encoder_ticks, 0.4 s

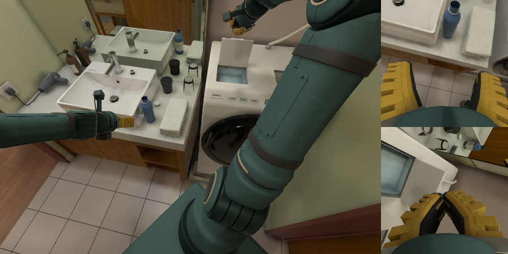R joints 62 2 13 97 11 30 38, 427 -632 1092, 59 -29 -76, 77 -9 63, 0. L joints -19 42 12 116 61 -9 88, 524 -124 892, 42 -49 -77, -77 -64 -1, 72. Torso joints 16. Camera 62 -50 1403, 41 -40 -82, -69 -72 0
2757,2070,2199,3149,2173,2387,2482,0,1836,2521,2182,3365,2746,1944,3049,72,16

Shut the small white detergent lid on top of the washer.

2709,2172,2188,3021,1918,2449,2427,0,1846,2625,2270,3317,2675,1747,3163,71,16
